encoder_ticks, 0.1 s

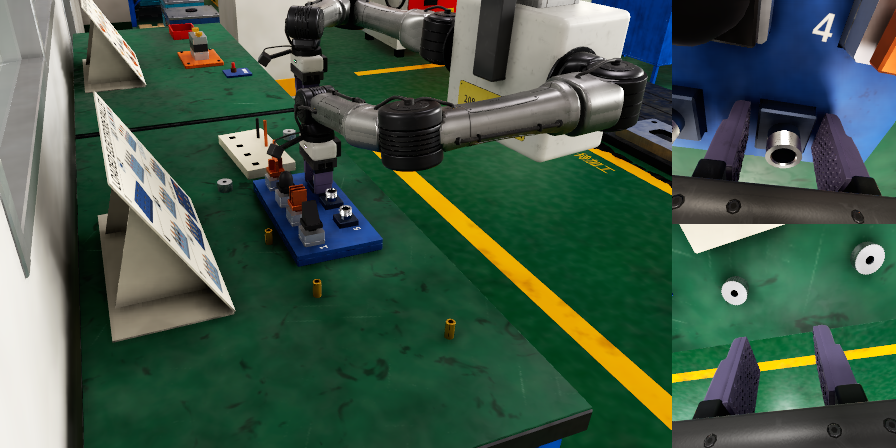R joints 93 89 -86 136 95 -95 55, 320 -390 150, 0 0 -100, -14 -99 0, 46. L joints 87 -6 -99 89 87 -82 87, 411 -157 40, 0 0 -100, -14 -99 0, 52. Torso joints 270. Base. Camera 951 906 630, -42 -76 -51, -88 48 0
3112,3059,1065,3598,3129,968,2679,46,3035,1983,925,3057,3040,1121,3038,52,270,0,0,2048

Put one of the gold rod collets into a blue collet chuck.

3112,3059,1065,3598,3129,968,2679,46,3041,1984,931,3060,3045,1116,3038,52,270,0,0,2048
